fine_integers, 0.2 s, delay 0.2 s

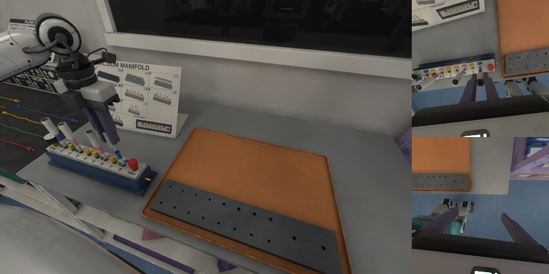R 307 -316 405, 0 0 -100, 0 -100 0, 128. L 348 444 199, 0 0 -100, 13 -99 0, 21. Base. Head 27 42. Camera 145 38 532, 66 34 -67, 45 -89 0
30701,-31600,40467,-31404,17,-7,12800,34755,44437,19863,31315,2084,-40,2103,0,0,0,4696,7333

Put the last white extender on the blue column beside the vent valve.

30696,-31606,40468,-31412,17,-7,12800,34785,44439,19457,31324,2077,12,0,1,-4,-2,4720,7333
